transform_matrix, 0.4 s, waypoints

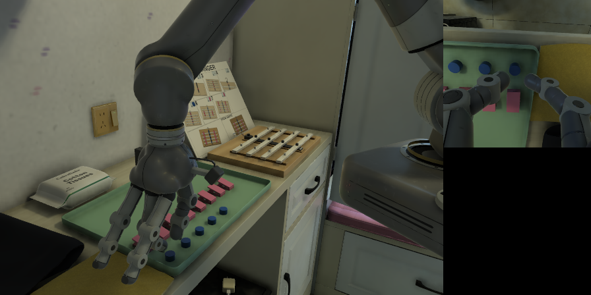R 265 454 59, -1 1 -100, -48 88 1, 18, tips 0 -22 176, 30 124 157, 0 19 178, -30 124 157. Base. Camera -228 649 418, 80 -49 -34, -51 -86 2
matrix: -0.879 -0.476 -0.007 0.265 -0.476 0.879 0.006 0.454 0.003 0.009 -1.000 0.059; gripper: 0.018; thumb: 0.000 -0.022 0.176; index: 0.030 0.124 0.157; middle: 0.000 0.019 0.178; ring: -0.030 0.124 0.157
base: 0.000 0.000 0.000

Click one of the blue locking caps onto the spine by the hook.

matrix: -0.879 -0.477 0.001 0.266 -0.477 0.879 0.000 0.454 -0.001 -0.001 -1.000 0.036; gripper: 0.001; thumb: 0.000 -0.012 0.176; index: 0.030 0.125 0.157; middle: 0.000 0.011 0.178
